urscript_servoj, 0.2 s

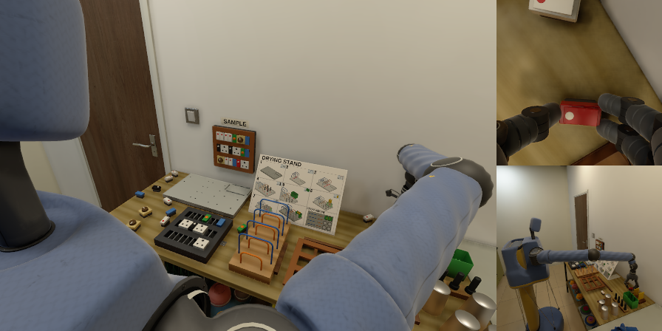R joints 98 32 -127 42 -72 28 139, 990 -565 36, 0 1 -100, 79 -61 -1, 38, tips 0 -30 176, 15 30 178, -15 31 178. Torso joints 691. Base. Camera -19 -268 738, 82 34 -45, 39 -92 2
servoj([1.7144, 0.5628, -2.2098, 0.7283, -1.2650, 0.4954, 2.4332])
rq_move(191)
set_thumb([0.000, -0.030, 0.176])
set_index([0.015, 0.030, 0.178])
set_middle([-0.015, 0.031, 0.178])
set_torso([0.691])
set_base([0.000, 0.000, 0.0000])

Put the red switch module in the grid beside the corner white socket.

servoj([1.7163, 0.5655, -2.2082, 0.7338, -1.2657, 0.4929, 2.4353])
rq_move(216)
set_thumb([0.000, -0.016, 0.172])
set_index([0.015, 0.020, 0.175])
set_middle([-0.015, 0.018, 0.175])
set_base([0.000, 0.000, 0.0001])
